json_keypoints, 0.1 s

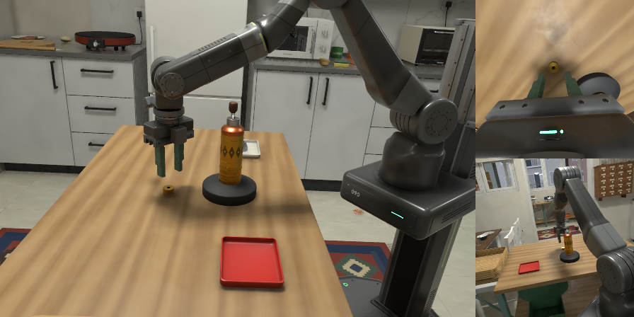R 631 -279 67, 0 1 -100, -98 -20 0, 40. Camera 991 470 452, -55 -74 -39, -81 58 6
{"arm": {"points": [630.7, -279.8, 186.8, 660.2, -273.1, 66.8, 601.4, -285.3, 66.7]}}

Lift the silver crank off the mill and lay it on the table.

{"arm": {"points": [617.2, -274.2, 234.6, 649.0, -271.1, 114.6, 584.9, -273.5, 114.7]}}
